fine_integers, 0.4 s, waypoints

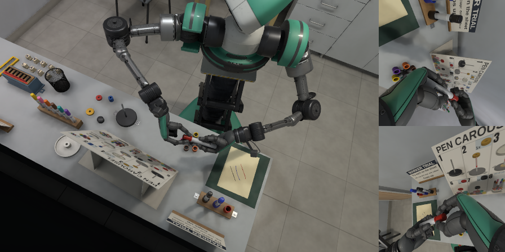R 491 -150 248, -3 90 -43, 68 -30 -67, 10, tips 15 33 124, 25 58 125, 6 60 125, -10 43 56, -22 42 51. L 487 -92 225, 7 -97 25, -35 21 91, 11, tips 15 -34 124, 24 -60 126, 6 -59 125, -10 -43 56, -22 -42 51. Base. Camera 848 -139 1072, -44 -1 -90, -16 98 7
49091,-14961,24759,-19000,-7675,-4425,1032,1542,3329,12394,2463,5757,12525,635,5966,12494,-1002,4323,5599,-2192,4176,5131,48710,-9185,22455,13142,-1761,3561,1077,1513,-3352,12448,2405,-5997,12579,624,-5860,12518,-996,-4289,5610,-2225,-4154,5056,0,0,0

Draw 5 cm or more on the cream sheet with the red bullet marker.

49069,-15127,24847,-19020,-7603,-4476,0,1557,3966,12258,2261,5331,12347,610,5514,12302,-1019,4252,5712,-2191,4176,5031,48649,-7574,21655,13176,-1774,3569,0,1513,-3778,12284,2303,-5749,12484,624,-5656,12415,-995,-4190,5877,-2093,-4053,5346,-10,-21,0
